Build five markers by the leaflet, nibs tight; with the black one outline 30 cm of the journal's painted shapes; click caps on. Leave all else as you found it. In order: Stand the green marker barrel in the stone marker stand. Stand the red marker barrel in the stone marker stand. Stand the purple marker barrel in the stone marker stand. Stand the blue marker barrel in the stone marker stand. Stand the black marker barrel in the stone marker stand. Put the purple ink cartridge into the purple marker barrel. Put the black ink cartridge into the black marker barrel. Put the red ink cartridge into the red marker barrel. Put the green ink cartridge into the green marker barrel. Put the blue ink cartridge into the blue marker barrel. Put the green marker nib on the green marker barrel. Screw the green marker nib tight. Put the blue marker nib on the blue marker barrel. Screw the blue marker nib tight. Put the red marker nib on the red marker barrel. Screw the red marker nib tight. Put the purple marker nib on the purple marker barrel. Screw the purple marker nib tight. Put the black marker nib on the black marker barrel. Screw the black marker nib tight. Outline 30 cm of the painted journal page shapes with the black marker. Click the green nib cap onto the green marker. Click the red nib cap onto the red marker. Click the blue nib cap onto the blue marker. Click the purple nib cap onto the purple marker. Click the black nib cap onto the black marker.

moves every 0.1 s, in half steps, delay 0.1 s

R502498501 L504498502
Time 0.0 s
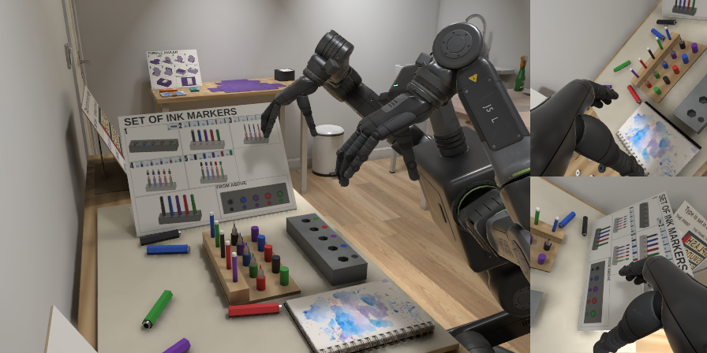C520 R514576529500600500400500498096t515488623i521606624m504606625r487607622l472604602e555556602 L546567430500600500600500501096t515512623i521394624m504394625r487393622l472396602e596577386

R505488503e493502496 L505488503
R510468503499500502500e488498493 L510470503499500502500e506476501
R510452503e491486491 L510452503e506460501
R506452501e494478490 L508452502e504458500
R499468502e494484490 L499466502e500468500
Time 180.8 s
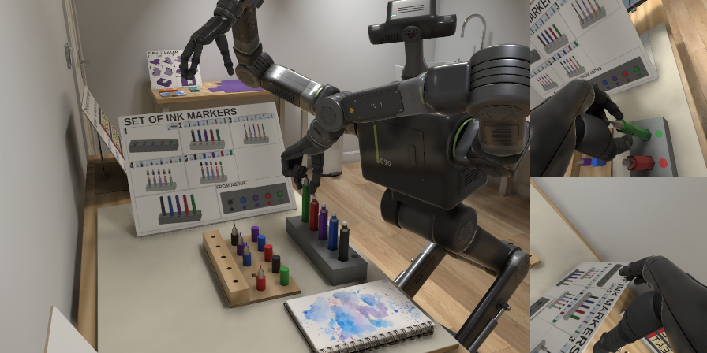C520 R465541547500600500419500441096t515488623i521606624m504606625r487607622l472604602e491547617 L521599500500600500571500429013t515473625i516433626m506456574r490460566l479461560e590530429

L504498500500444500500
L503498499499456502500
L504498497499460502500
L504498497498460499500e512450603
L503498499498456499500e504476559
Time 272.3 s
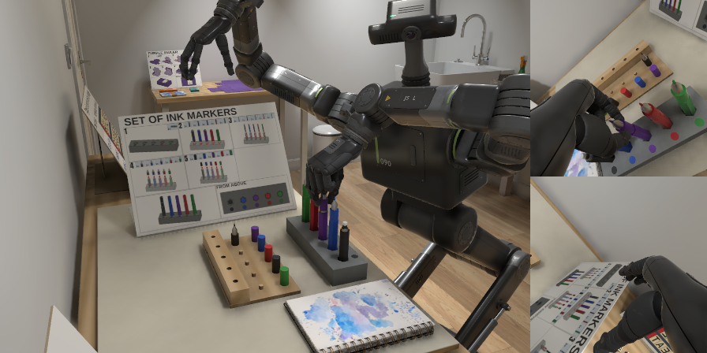C520 R465541547500600500419500441096t515488623i521606624m504606625r487607622l472604602e491547617 L530599478500600500595500530003t515466624i515439625m507455563r490458556l478459551e597539419

hold
hold
L503498499499524502500
L503498499499552502500
L503498499502576501500e551542466
L503498499502588501500
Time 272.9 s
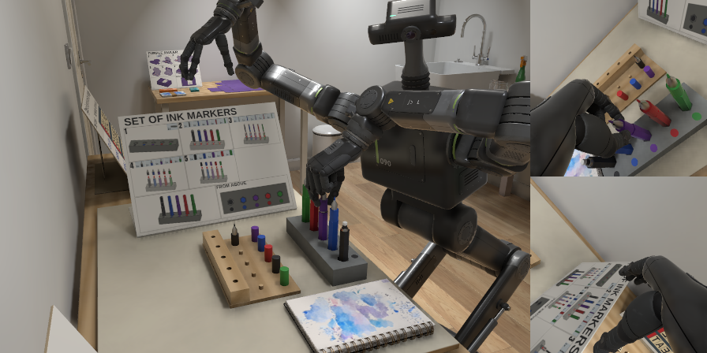C520 R464541547500600500419500441096t515488623i521606624m504606625r487607622l472604602e491547617 L530599478500600499599500514003t515466624i516439625m507455563r490458556l478459551e601543417

L503498499500594500500
L503498499500594500500e510564478
L500498500502596501500e483590481
L502498501502602501500e463594489
L503500499500606500500
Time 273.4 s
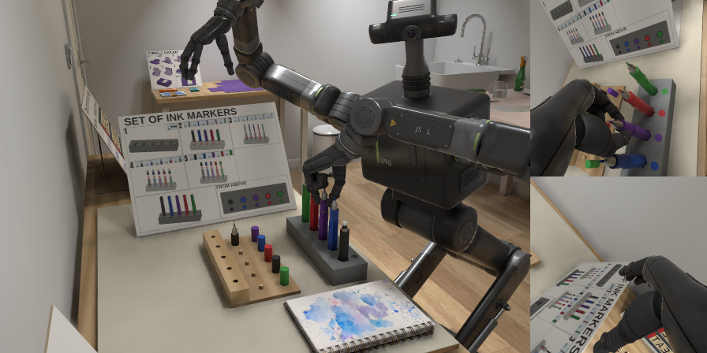C520 R465541547500600500419500441096t515488623i521606624m504606625r487607622l472604602e491547617 L530599478500600499580499439003t515466624i516439625m507455563r490458556l478459551e606558410

L503498499499608502500
L502498501500610500500
L502498501500608500500e415520535
L502500501500608500500e415502542
L503498499499608502500e417492548
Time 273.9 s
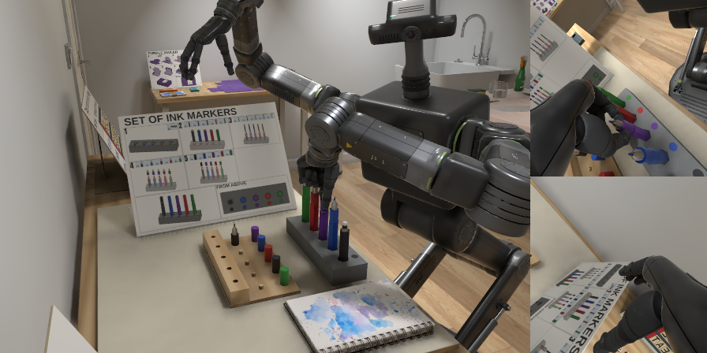C520 R465541547500600500419500441096t515488623i521606624m504606625r487607622l472604602e491547617 L530599478500600500499500400003t516466624i516439625m507455563r490458556l478459551e589570414

L503498499497608501500
L503500499497606501500e426474555
L502500501498606499500e439438558
L503498499498608499500e454408559
L503498499497606501500e465406560
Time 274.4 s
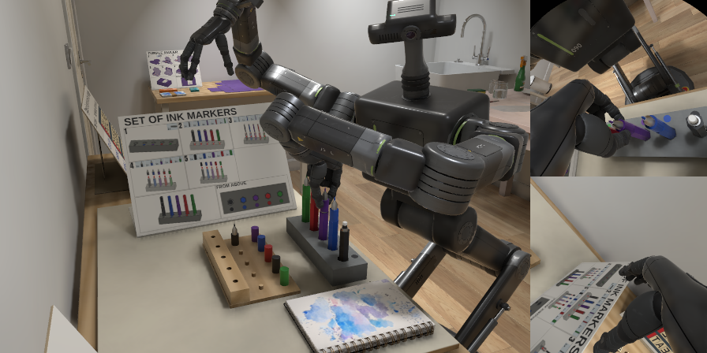C520 R464541547500600500419500441096t515488623i521606624m504606625r487607622l472604602e491547617 L530599478500600500419500442003t516466624i516440625m507455563r490458556l478459551e571564427

L503498499499606502500e477402563
L503498499500598500500e484414558
L503498499500582500500e493436546
L503500499500556500500t500492498i501508498e495464529
L501498498500528500500t500499500i500501500
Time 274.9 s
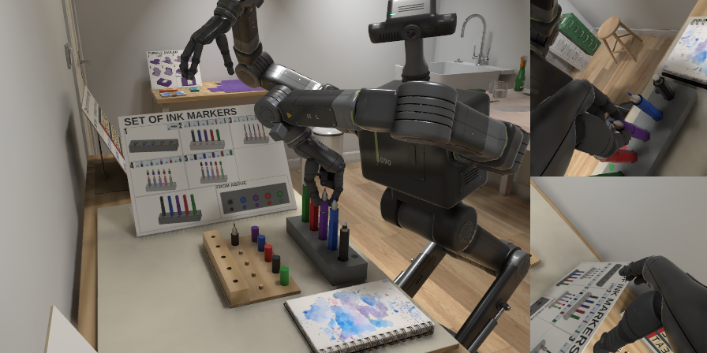C520 R465541547500600500419500441096t515488623i521606624m504606625r487607622l472604602e491547617 L530599478500600500403500523003t516466624i516440625m507455563r490458556l478459551e565543441

Lt500501500i500499500
Lt500501500i500499500
L504500502500484500500t500502500i500498500
L504500502500458500500t500503500i500498500e506500494
L503498499499428502500i500497500
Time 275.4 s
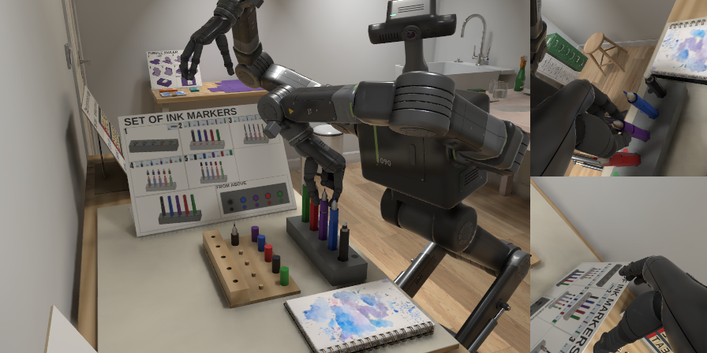C520 R465541547500600500419500441096t515488623i521606624m504606625r487607622l472604602e491547617 L530599478500600500405500532007t515468624i515437626m507455563r490458556l478459551e565541442

L504496497499404502500t500503500i500498500m500501503r500501502l500501502e525500471
L504498497502390501500r500501504l500501503e537496461
L503498499502384501500m500503505
L503498499502384501500t500501500m499500505r500501506l501501505
L503498499502382501500m499500504e567540423
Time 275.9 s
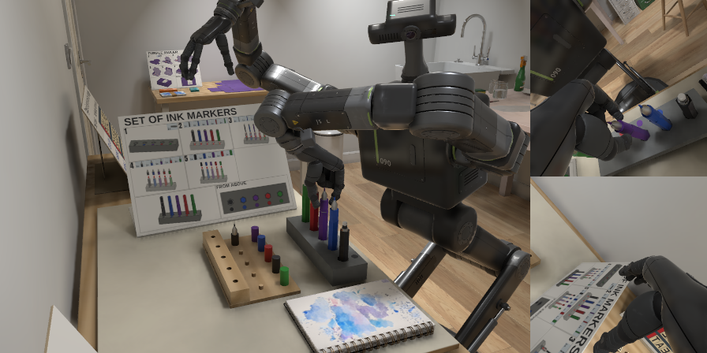C520 R465541547500600500419500441096t515488623i521606624m504606625r487607622l472604602e491547617 L530599478499600499412499453011t515472624i515434626m507456566r490459559l478460554e572540434

L503498499502382501500m500500503r500500504l501501504e576566416
L503498499502382501500m500500502r500500502l500500502
L503496499502384501500m500500502r500500502l500500502
L504496502501384503500m500500502e600472468
L504496502501386503500m500500502e595452486
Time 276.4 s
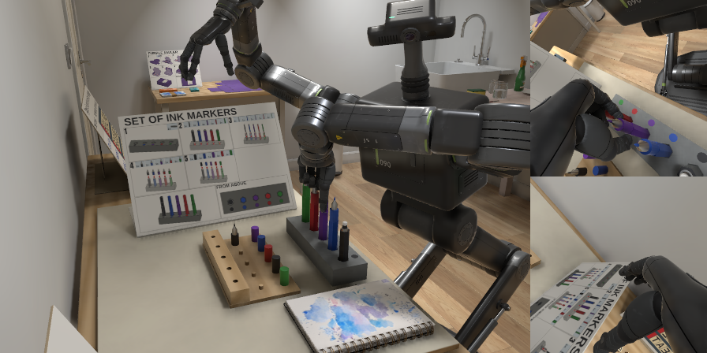C520 R464541546500600500419500441096t515488623i521606624m504606625r487607622l472604602e491548616 L529599477501600499495499400011t515472624i515434626m506457571r490460565l479461559e592548418

L504496500501388503500m500500502
L503498499501396503500m500500502e569412529
L502498501501404503500
L503498504501410503500m500499501e531368593
L504498505501424503500
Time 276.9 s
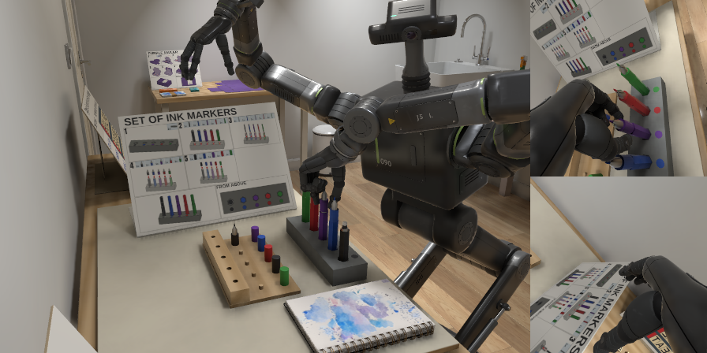C520 R465541547500600500419500441096t515488623i521606624m504606625r487607622l472604602e491547617 L529599477501600500577499437011t515472624i515434626m506457574r490460566l479461560e610529422

L504496500499438502500
L504498497500448500500e498418608
L504498497500452500500e493456567
L503498499500454500500e492482532
L503498499500444500500e484490521
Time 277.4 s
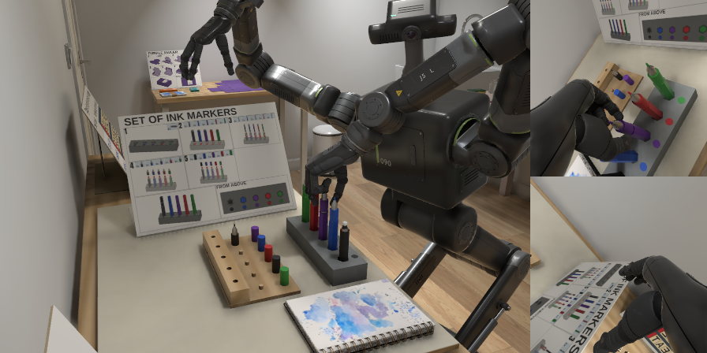C520 R465541547500600500419500441096t515488623i521606624m504606625r487607622l472604602e491547617 L530599478500600500599500486012t515472624i515434626m506456574r490460566l479461560e612506447

L503498499500428500500e472496519
L502498501499414502500e457502513
L500498500499402502500e433514509
L500498500500390500500e412524506
L502498501502384501500e398538503
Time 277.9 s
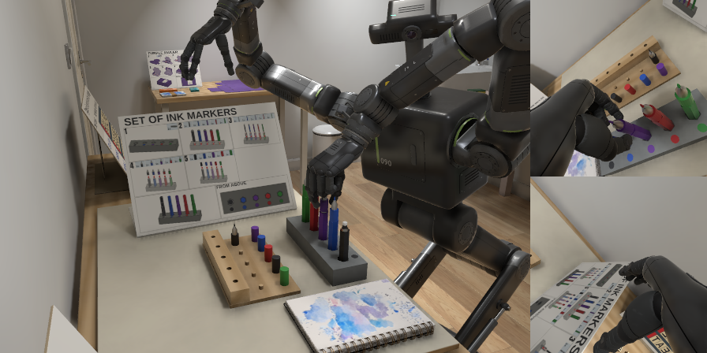C520 R465541547500600500419500441096t515488623i521606624m504606625r487607622l472604602e491547617 L530599478500600500588501548012t515472624i515434626m506456574r490460566l479461560e603505450

L504500502502382501500e392554498
L504500500501382498500e393566496
L504500500501382498500e408554513
L504500500501382498500e434524541
L504500500501384498500
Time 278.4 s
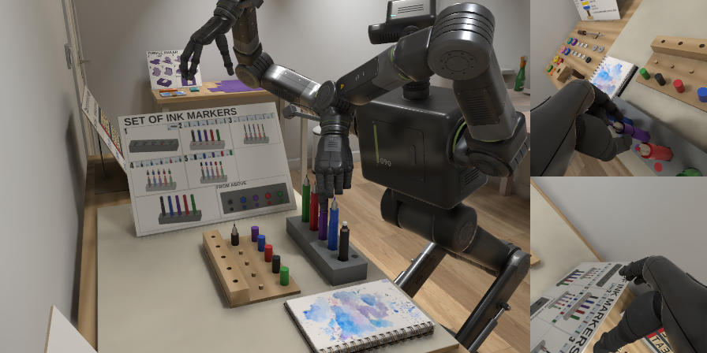C520 R464541547500600500419500441096t515488623i521606624m504606625r487607622l472604602e491547617 L529599478499600500506500600012t515472624i515434626m506456574r490460566l479461560e579517450

L504498502501400498500e465508538
L503500499501420498500t500497500i500503500
L503498499500452500500t500495500i500506500
Lt500495500
Lt500495500i500506500
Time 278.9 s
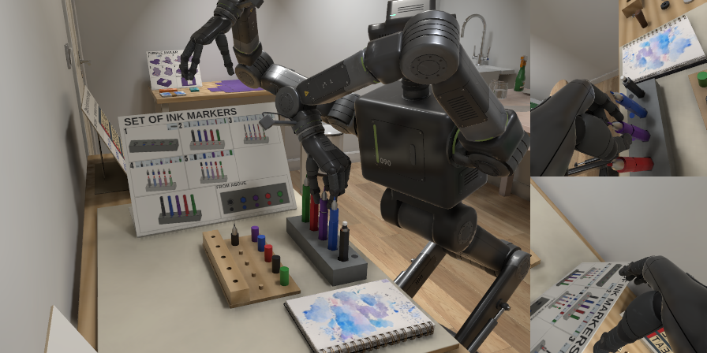C520 R465541547500600500419500441096t515488623i521606624m504606625r487607622l472604602e491547617 L530599478500600500434500575008t515470625i515437626m506456574r490460566l479461560e571520458

L503498499500500500500t500498499i500504499
Lt501491497i502510497m500500498r500500499l500500499
Lt502485495i503515494m500500497r500500497l500500497
Lt502482494i503516494m500500497l501500497
Lt502482494i503516494m500500497r500500497
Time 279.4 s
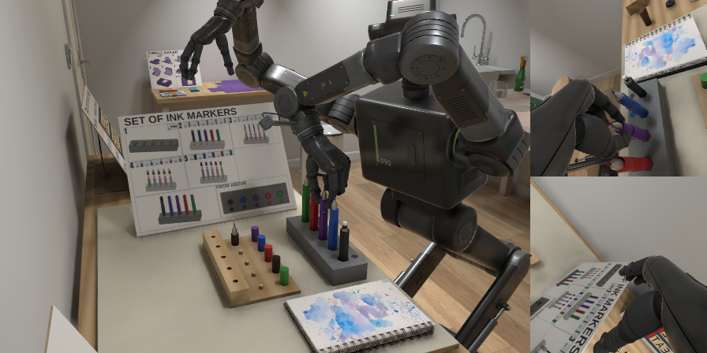C520 R465541547500600500419500441096t515488623i521606624m504606625r487607622l472604602e491547617 L530599478500600500433500574004t515468624i516441625m506456572r490460565l479461559e571520458

L504498500500520500500i502516494m500500497r500500497l501499498
L503498499500548500500m500500497l501500498
L503498499502578501500m500500497r500500497l500500498
L503498499502600501500m500500497r500500497l500500498e535486474
L504498500500612500500
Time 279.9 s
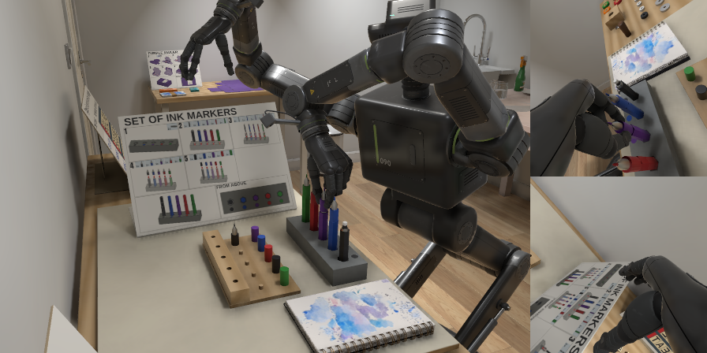C520 R465541547500600500419500441096t515488623i521606624m504606625r487607622l472604602e491547617 L530599478500600500457500590004t516467624i516441625m507456568r490460561l479461555e573519456

L504498502499616502500m500500497r500499498l500499498
L502498501500618500500e548528412
L503498499500616500500
L503498499500614500500m500499498r499499498l500499499
L503498499501616503500e580552405
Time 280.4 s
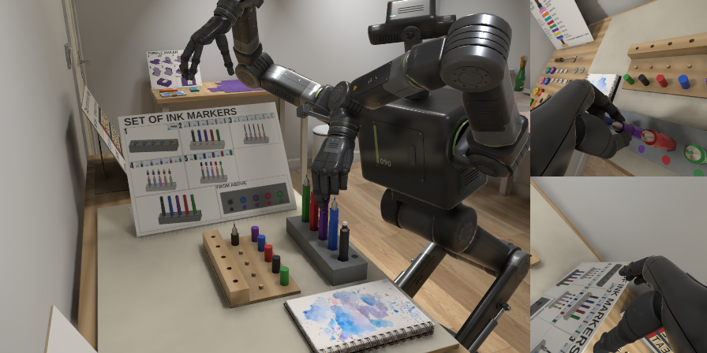C520 R465541547500600500419500441096t515488623i521606624m504606625r487607622l472604602e491547616 L530599478500600500553500585004t516467624i516441625m507456564r491459558l479460552e586522439

L504498500502614501500
L504498500500610500500t500483494r500498499l500499499e579564422
L503498499500604500500
L501498498502594501500
L501498498502588501500
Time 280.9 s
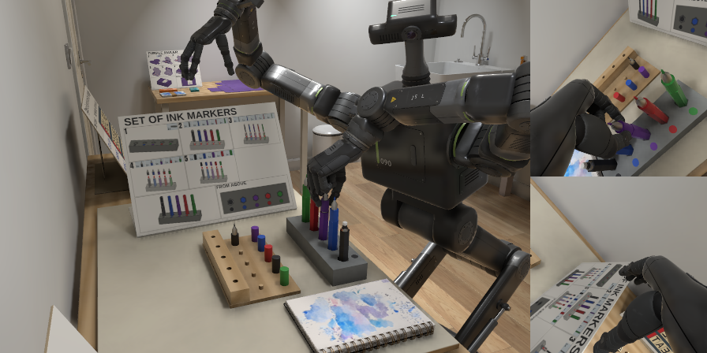C520 R465541547500600500419500441096t515488623i521606624m504606625r487607622l472604602e491547617 L530599478500600499600500503004t516467624i516441625m507455563r490457556l478458551e604536419

L501498498502586501500
L501498498503586499500e494584469
Re502498501 L501498498501590498500e469610474
L503500499501602498500e441622486
L503500499500612500500
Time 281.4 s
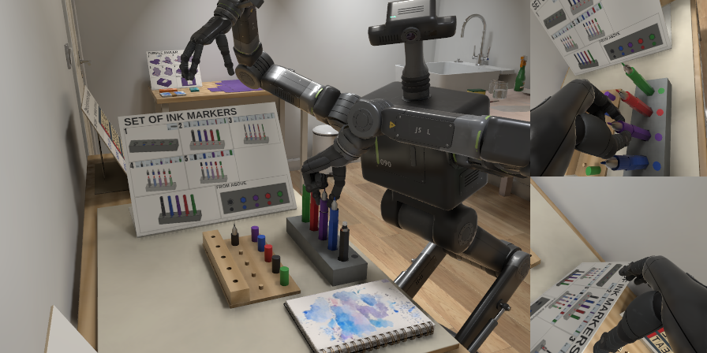C520 R465541547500600500419500441096t515488623i521606624m504606625r487607622l472604602e491548616 L530599478500600499575500433004t516467624i516441625m507455563r490457556l478458551e606556411

L503500499500616500500
L502498501500616500500
L502498501500618500500e406518542
L502498501500620500500e406498551
L502498501497618501500
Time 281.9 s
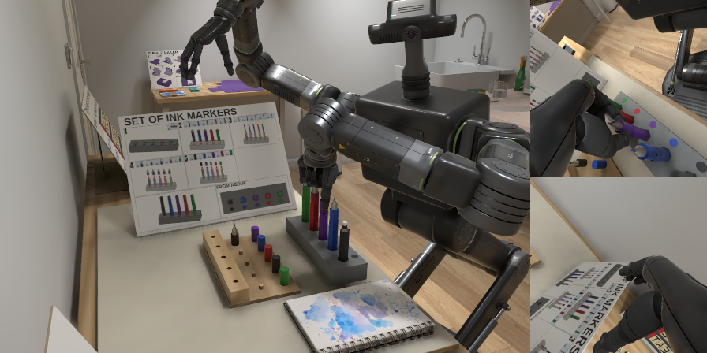C520 R465541547500600500419500441096t515488623i521606624m504606625r487607622l472604602e491547617 L530599478500600500485500401004t516467624i516441625m507455563r490457556l478458551e586571416

L502498501497618501500e418472562
L502500501497618501500e434438562
L503498499496618500500e449408563
L503498499496618500500e462392568
L501498498497612501500e478388570
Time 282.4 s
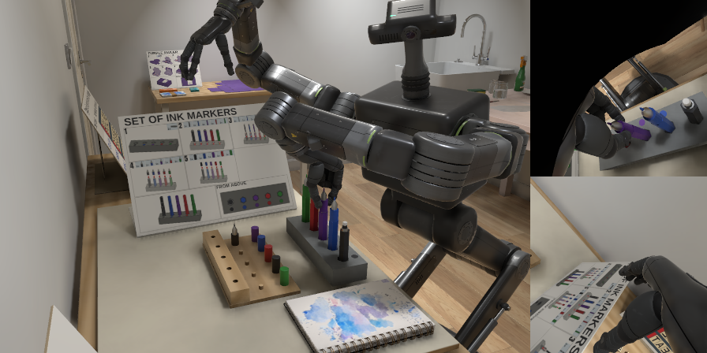C520 R465541547500600500419500441096t515488623i521606624m504606625r487607622l472604602e491547617 L530599478499600501407500462004t516467624i516441625m507455563r490457556l478458551e568560430

L502498496497596501500e490408560
L504498497499574502500t500488496i502512496e494438545
L503498499500542500500t500496499i501503499
L501498498500516500500t500501500i500499500
Lt500501500i500499500
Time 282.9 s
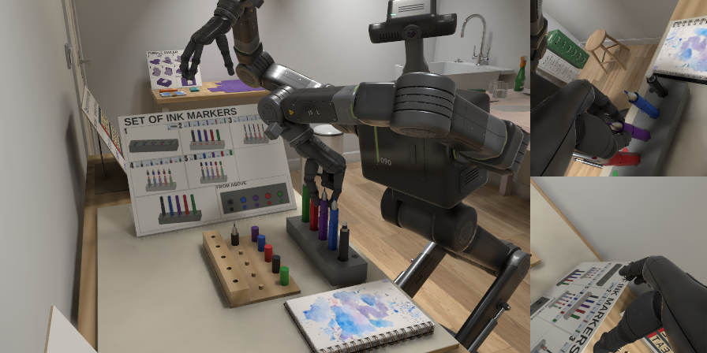C520 R465541547500600500419500441096t515488623i521606624m504606625r487607622l472604602e491547617 L530599478500600500406500534005t516468624i516441625m507455563r490457556l478458551e565541442

L503498499499494502500t500502500i500499500
L504498502499470502500t500502500i499498500
L503498499500442500500t500504500i499497500e510498490
L503498499500412500500t500503500
L503498499502394501500t500501500i500497500m500500502r500501502l500501501e532502463
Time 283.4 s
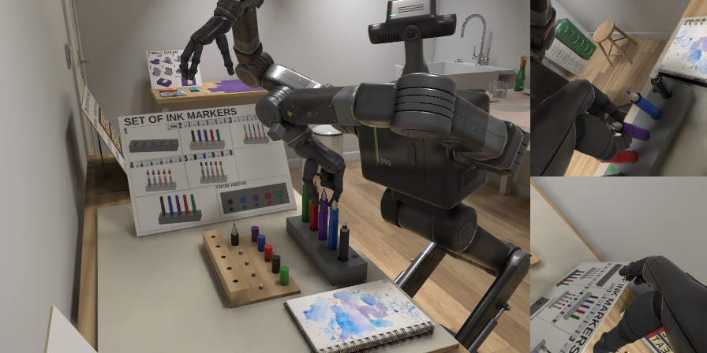C520 R465541547500600500419500441096t515488623i521606624m504606625r487607622l472604602e491547617 L530600478500600500401500516009t516471624i515437626m507455563r490457556l478458551e566541441

L503498499502384501500m500501506r500502506l501502505e544500453
L504498497502382501500m500501504r500501504l500502503
L504498500502384501500t499500500m500501507r500503505l501502505e563526432
Re498504499 L504498500502384501500m499499504r500502504l500500503e572556419
L503498499502384501500l500500503e581556423
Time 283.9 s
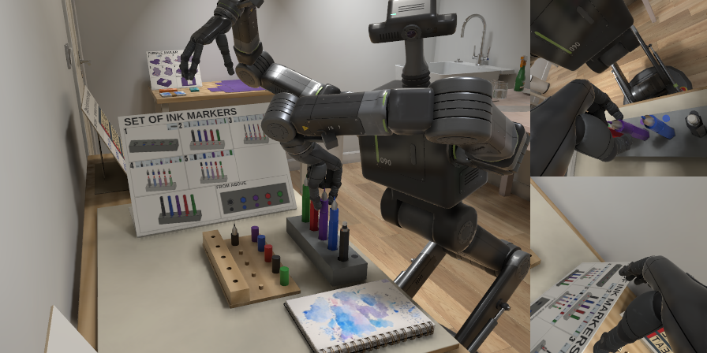C520 R465541547500600500419500441096t515488623i521606624m504606625r487607622l472604602e491547617 L530599478500600499432499427012t515472624i515434626m507456568r490459561l478460555e578542429

L504496497502382501500m500500502r500500502l500500502
L504498500502382501500m500500502r500500502e599484461
L504498502501384503500
L502498501501388503500m500500502r500499501l501500501e585440499
L502496501501392503500r500499501
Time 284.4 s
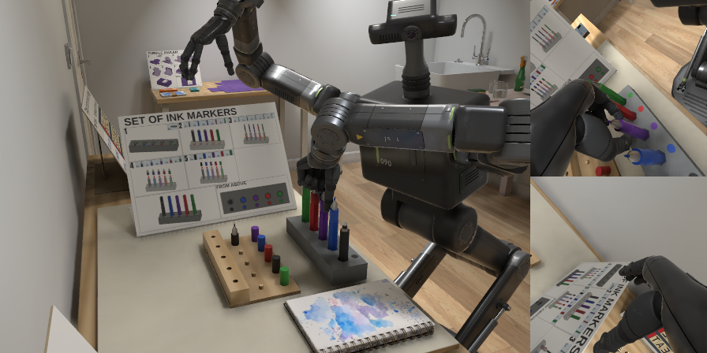C520 R465541547500600500419500441096t515488623i521606624m504606625r487607622l472604602e491547617 L530600478501600499526499403012t515472624i515434626m506456573r490461565l478461558e599545416

L504496500501400503500m500501501e558400543
L504496502501410503500
L504498502499418502500e521370603
L504498502499432502500
L503496499499446502500
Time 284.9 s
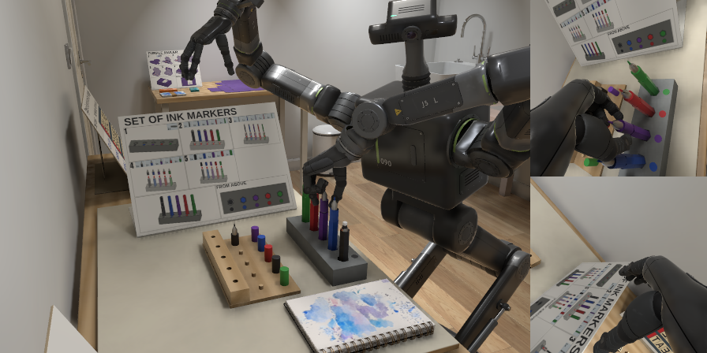C520 R465541547500600500419500441096t515488623i521606624m504606625r487607622l472604602e491547617 L530600478500600500589500455011t515472624i515434626m506456574r490460566l479461559e612520429

L503498499500452500500e495434593
L503498499500452500500e491466554
L503500499500450500500e490486526
L501498498502436501500e480492519
L503498499502422501500e465500513
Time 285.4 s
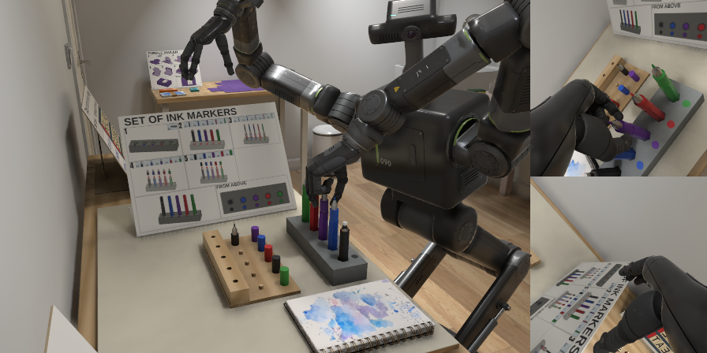C520 R465541547500600500419500441096t515488623i521606624m504606625r487607622l472604602e491547617 L530599478500600500600500498011t515472624i515434626m506456574r490460566l479461559e611505448

L502496501499408502500e447508510
L502498501500396500500e424520506
L500498500500388500500e404532504
L502498501500384500500e393546500
L504500500500382500500e389562494
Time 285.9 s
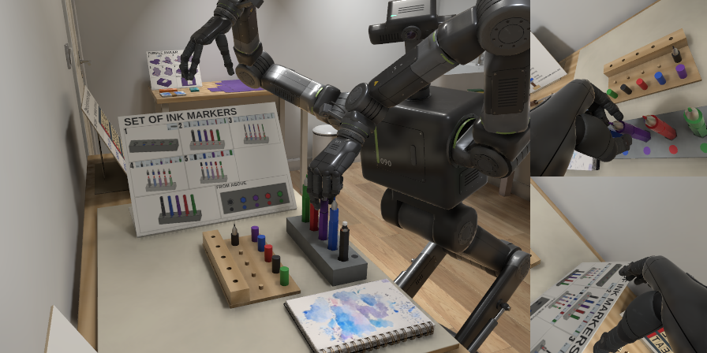C520 R465541547500600500419500441096t515488623i521606624m504606625r487607622l472604602e491547617 L529599478499600500570500571011t515472624i515434626m506456574r490460566l479461559e596508450

L504500500501382498500e401562502
L504500500501382498500
L505500503501382498500e445514550
L505500503501390498500
L504498502500410500500
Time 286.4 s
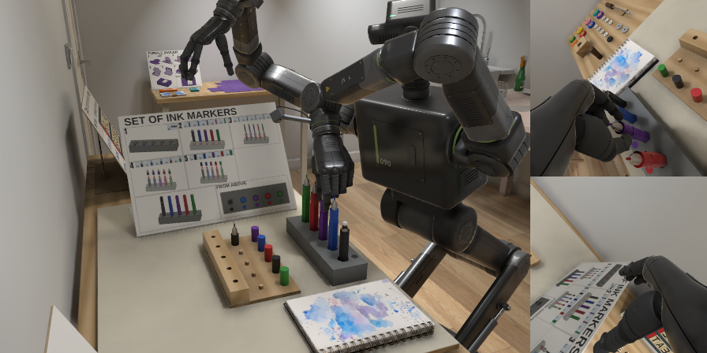C520 R464541547500600500419500441096t515488623i521606624m504606625r487607622l472604602e491547617 L530599478499600500475500597011t515472624i515434626m506456574r490460566l479461559e575518454

L503500499502436501500t500496500i500506500
L502500496502468501500
Lt500496500i500506500
Lt500499500
Lt501495499i501507498r500500499
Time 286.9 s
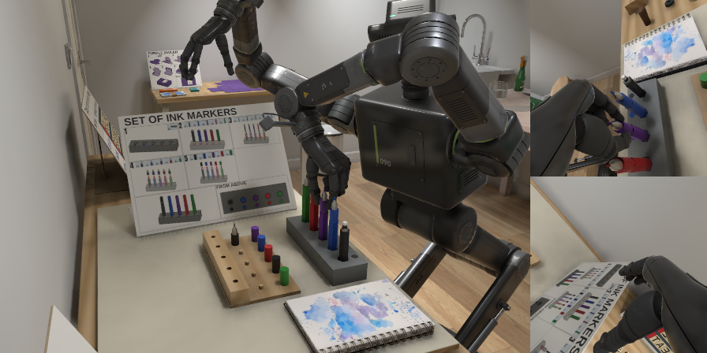C520 R465541547500600500419500441096t515488623i521606624m504606625r487607622l472604602e491547617 L530599478499600500433500574007t515469624i515438626m506456574r490460566l479461559e571520457

L502498501t501489497i502512496m500500497r500500497l500500498
Lt502485495i503516494
L503498499500500500500t502484495m500500497r500500497l500500497
L503498499500508500500t501484495i502515495m500500497r500500497
L503498499500532500500m500500497r500500497l501499498e507490504
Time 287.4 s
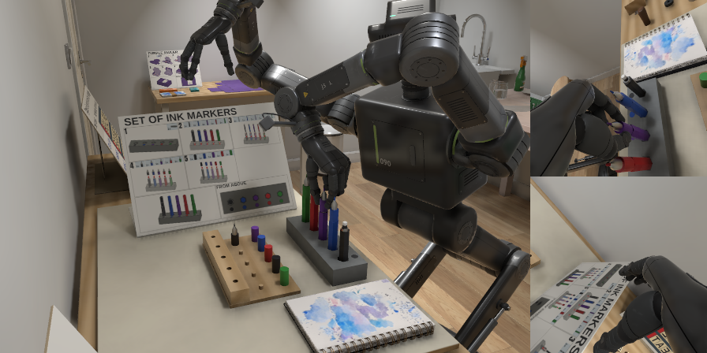C520 R465541547500600500419500441096t515488623i521606624m504606625r487607622l472604602e491547617 L530599478500600500433500575004t515468624i516441625m506456571r490460563l479460557e571520457

L504498500500562500500t501488496i502512496m500500497r500500497l501499498
L504498500500590500500t500492498i501508498m500500497r500500497l500499498
L503498499500608500500t501492498m500500497l500500498
L503498499500614500500t501490497i502510496m500500497r500499497l500500498
L503498499500616500500t501488497i502512496m500500497l500500498e548516426
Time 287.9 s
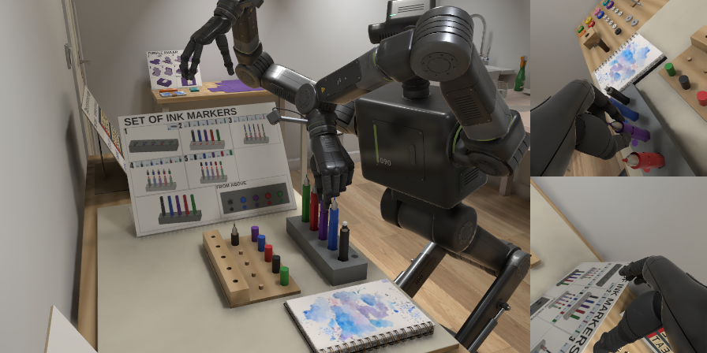C520 R465541547500600500419500441096t515488623i521606624m504606625r487607622l472604602e491547617 L530599478500600500485500599005t515468624i516440626m507456567r491460559l479459554e576518454

L503498499499616502500t500486496i502514495
L503498499501616503500t500484495i502515495m500499498r499499499l500499499
L504498500500618500500t500483494i503517494l500499499
L504498500500616500500r499499499
L503498499500612500500r500498499e581564415
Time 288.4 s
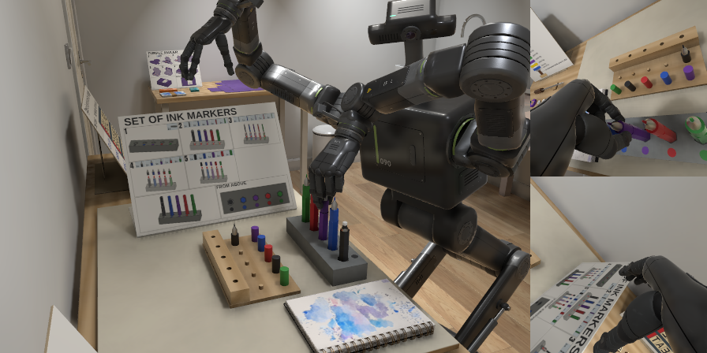C520 R465541547500600500419500441096t515488623i521606624m504606625r487607622l472604602e491547617 L530599478500600500577500564004t516468624i516441626m507455563r490459557l478459552e592525432

L503498499502606501500
L503498499502598501500
L501498498502590501500
L501498498502588501500
L500498500502586501500e503576470
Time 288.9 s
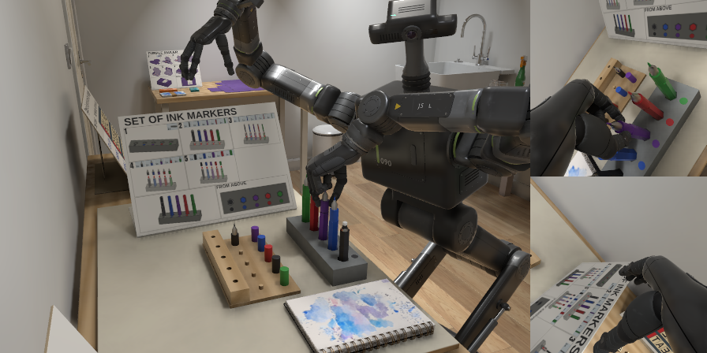C520 R465541547500600500419500441096t515488623i521606624m504606625r487607622l472604602e491547617 L530599478500600499598500480004t516467624i516441626m507455563r490457556l478458551e608541416

L501498498503586499500e480596473
L501500498501594498500e456614480
L503500499501606498500e437608495
L503500499500614500500
L502498501500618500500
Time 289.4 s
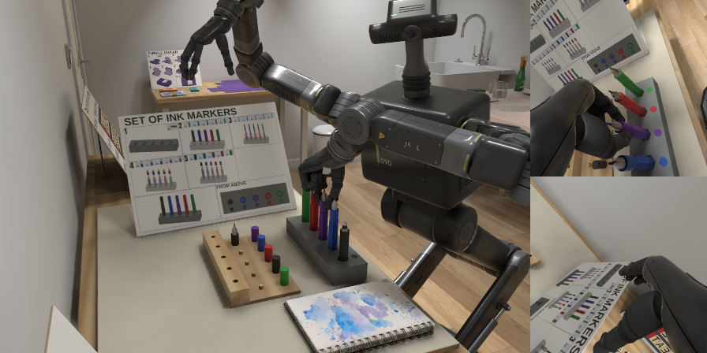C520 R465541547500600500419500441096t515488623i521606624m504606625r487607622l472604602e491547617 L530600478500600500553500415004t516467624i516441626m507455563r490457556l478458551e601564410

L502498501500618500500e405522539
L502498501498618499500e405502548
L502498501498618499500e406490555
L502500501498618499500e409484562
L502500501497618501500e425458562
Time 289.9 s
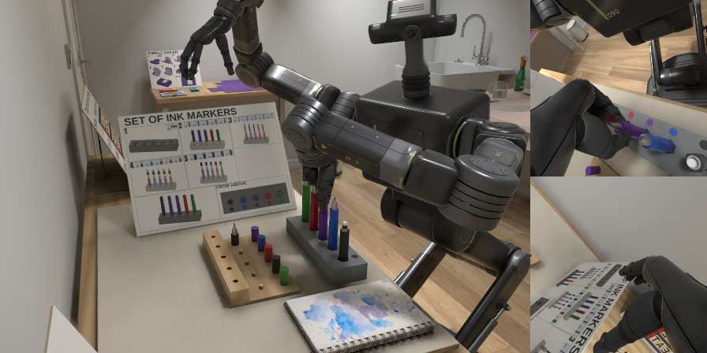C520 R465541547500600500419500441096t515488623i521606624m504606625r487607622l472604602e491547617 L530600478499600501456500410004t516467624i516441626m507455563r490457556l478458551e579570420

L503498499497618501500e439420565
L503498499496618500500e454402566
L503498499496616500500e467388573
L501498498496606500500e482396566
L502498496497588501500t501485495e493418553
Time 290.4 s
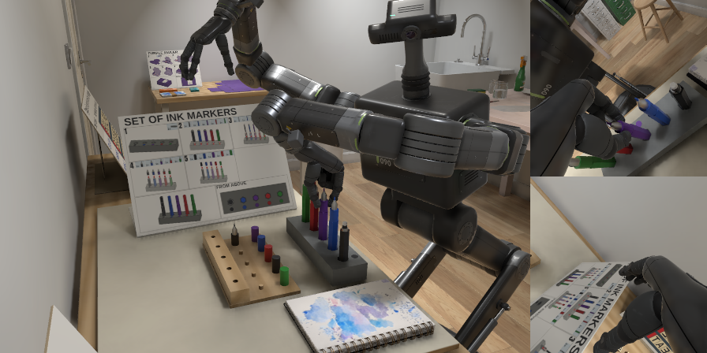C520 R465541547500600500419500441096t515488623i521606624m504606625r487607622l472604602e491547617 L530600478500600501400500491004t516467624i516441626m507455563r490457556l478458551e566552435

L504498497497560501500t500493498i501508497
Lt500501500i500499500
L503498499499508502500
L501498498t500501500i500498500
L503498499500482500500t500502500i500498500e502496501
